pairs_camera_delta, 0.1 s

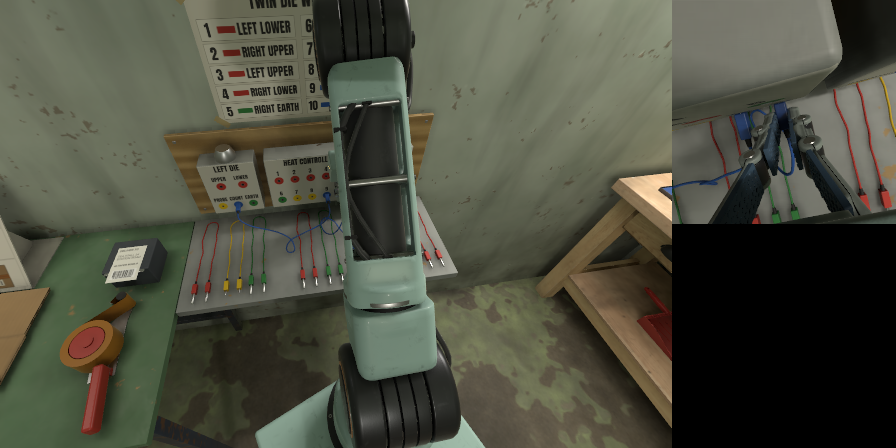R 21 -89 905, -6 42 91, 99 -11 11, 12. Camera 749, 0 -67 -74

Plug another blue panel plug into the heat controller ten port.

grip=+11
